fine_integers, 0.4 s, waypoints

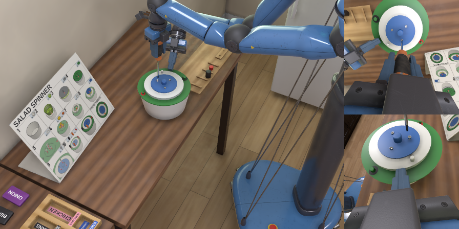R 559 -257 132, 26 78 -57, 95 -32 1, 0. L 612 -168 295, 1 -1 -100, 77 63 0, 30. Base. Camera 651 1219 1458, -5 -67 -74, -100 6 0
55862,-25677,13214,-19357,-13981,-10203,0,61179,-16815,29451,13395,28309,-107,2977,0,0,0

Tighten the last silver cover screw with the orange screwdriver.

55872,-25652,12684,-19435,-13982,-10103,22,61451,-17126,28858,13454,28299,-93,35,-9,11,1
